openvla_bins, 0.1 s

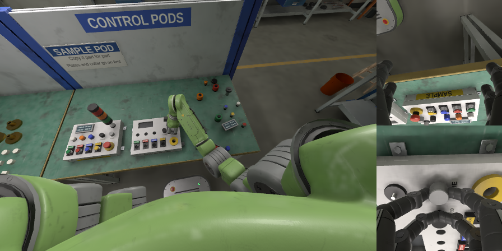R -108 23 782, -24 49 84, 14 87 -47, 19, tips 18 -18 145, 18 17 145, -18 4 141, -18 -5 141. L -586 343 546, 3 16 99, -99 -9 5, 126, tips 18 74 147, 18 -74 147, -18 -74 147, -18 74 147. Base. Head -10 62. Camera 768, 0 -47 -88

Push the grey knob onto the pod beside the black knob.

128 128 128 128 128 128 9 128 128 128 128 128 128 128 128 128 128 128 128 128 128 128 128 128 128 255 128 128 128 128 128 128 128 128 128 128 128 128 128 128 128 128 128
